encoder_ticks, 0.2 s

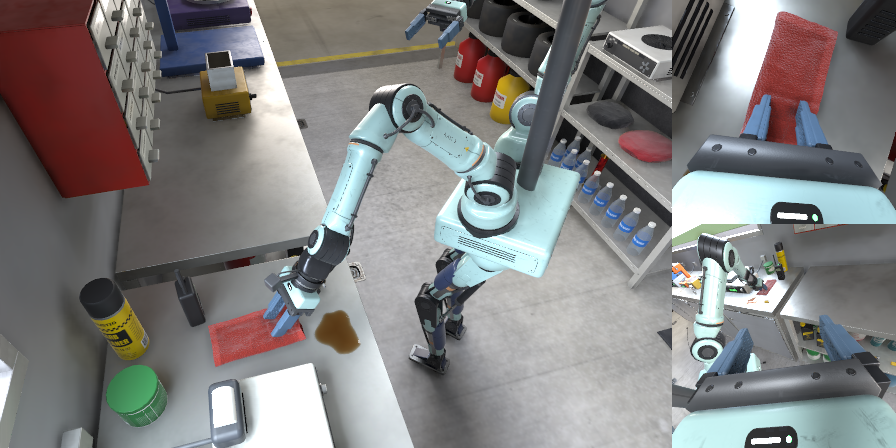R joints -8 -17 -5 117 50 69 89, 273 -63 347, 16 92 -36, 97 -21 -9, 94. L joints 13 32 -68 100 82 28 108, 230 692 24, 30 49 -82, 86 -52 0, 37. Torso joints 332. Camera -149 1052 844, 37 -59 -72, -85 -53 0
1957,1859,1997,3380,2619,2835,3058,94,2200,2409,1270,3185,2986,2364,3282,37,332

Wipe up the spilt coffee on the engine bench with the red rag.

1957,1859,1997,3380,2619,2834,3058,94,2202,2409,1272,3185,2988,2363,3280,37,332
